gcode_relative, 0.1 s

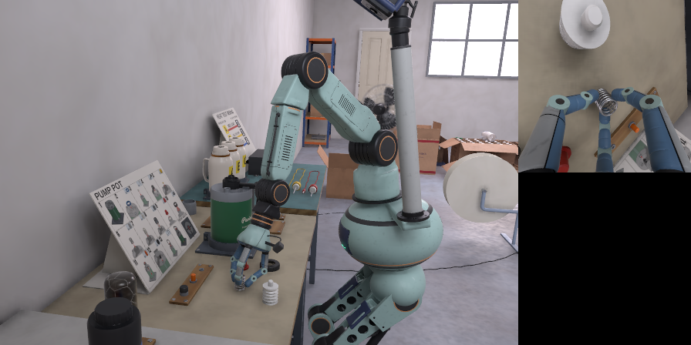R 373 346 29, 31 35 -88, 92 13 37, 25, tips 0 -18 147, 18 10 146, -19 11 147. Base. Camera 318 1403 582, 1 -97 -24, -100 -2 2

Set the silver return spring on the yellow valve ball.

G91 G1 X0.1 Y-2.0 Z11.2 A0.0 B0.0 C0.0 S9.8
